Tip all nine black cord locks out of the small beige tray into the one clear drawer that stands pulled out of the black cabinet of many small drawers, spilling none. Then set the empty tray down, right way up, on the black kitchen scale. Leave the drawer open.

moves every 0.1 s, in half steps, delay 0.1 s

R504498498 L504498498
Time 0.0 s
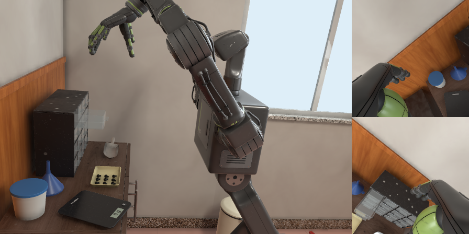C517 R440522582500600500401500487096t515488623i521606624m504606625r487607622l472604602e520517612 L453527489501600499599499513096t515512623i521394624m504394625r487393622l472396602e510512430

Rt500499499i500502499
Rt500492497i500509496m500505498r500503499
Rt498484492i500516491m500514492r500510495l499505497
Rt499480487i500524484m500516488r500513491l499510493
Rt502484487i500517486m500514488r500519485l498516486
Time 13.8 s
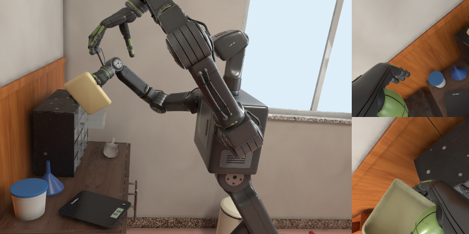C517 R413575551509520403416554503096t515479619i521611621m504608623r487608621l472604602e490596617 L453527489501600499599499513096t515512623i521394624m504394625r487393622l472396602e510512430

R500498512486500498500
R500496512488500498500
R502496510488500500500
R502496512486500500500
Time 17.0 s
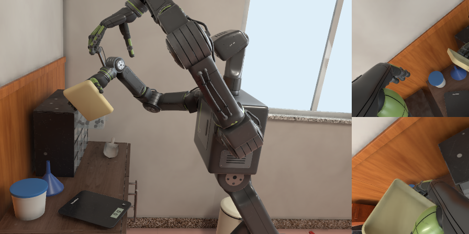C517 R422577524513541410411546508096t515479619i521611621m504607623r487608621l472604602e482594609 L453527489501600499599499513096t515512623i521394624m504394625r487393622l472396602e510512430

R519564440534498506500
R521568444534498506500
R519570446534498508500
R519574448534498508500
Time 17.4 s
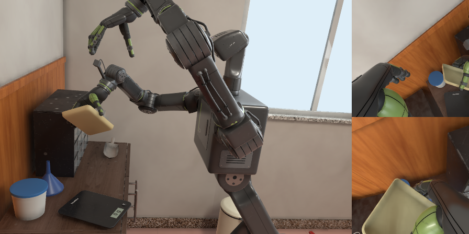C517 R426594512512564424409537517096t515479619i521611621m504608624r487608621l472604602e477595602 L453527489501600499599499513096t515512623i521394624m504394625r487393622l472396602e510512431

R518574452534498506500e476500456
R518576454534496506500
R518576454534496506500
R518578452534498506500
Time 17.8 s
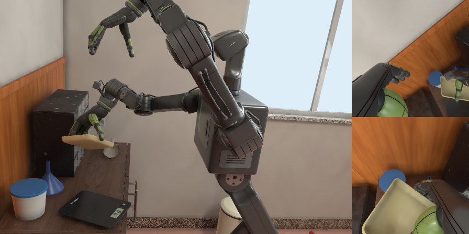C517 R429612502509582443407527523096t515479619i521611621m504608624r487608621l472604602e472596593 L453527489501600499599499513096t515512623i521394624m504394625r487393622l472396602e510512431

R518578452534498508500
R518580454534498508500
R518580458534498506500
R518582460534498506500e491512428
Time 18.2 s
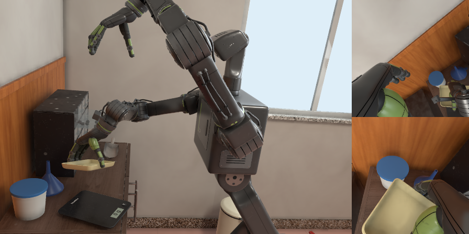C517 R433630493505594466405514527096t515479619i521611621m504608624r487608621l472604602e468599578 L453527489501600499599499513096t515512623i521394624m504394625r487393622l472396602e510512431

R516580466534498508500e495510430
R514578472532498508500
R512574480524498504500
R508568486514498502500
